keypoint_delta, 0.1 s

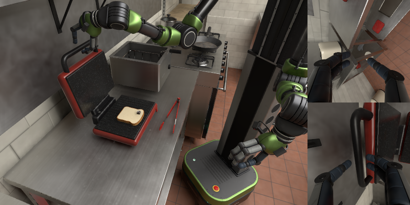R -305 321 792, -58 79 21, 74 61 -27, 34, tips 0 -26 145, 12 25 146, -12 26 146. L 277 539 374, -73 67 -13, 66 75 11, 40, tips 0 29 146, 12 -27 147, -12 -28 147. Camera 703, 0 62 78, 100 -1 0

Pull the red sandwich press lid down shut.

R493511504507506496491494502t500505499i500497499m500497499 L500500500503504500497497499t500500500i500500500m500500500
